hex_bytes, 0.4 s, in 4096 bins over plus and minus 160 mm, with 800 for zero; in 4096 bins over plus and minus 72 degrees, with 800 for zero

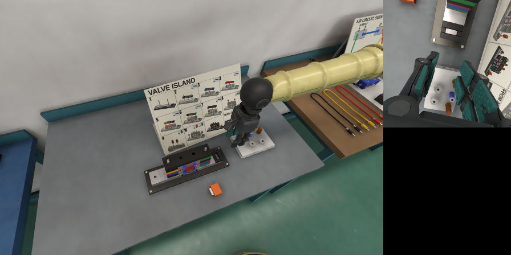R 178 562 351, -2 100 0, -28 -1 96, 39. Base. Camera 1544, 1 82 58, 100 -2 0

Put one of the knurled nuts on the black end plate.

39F851A347F87FA82EA70800800800
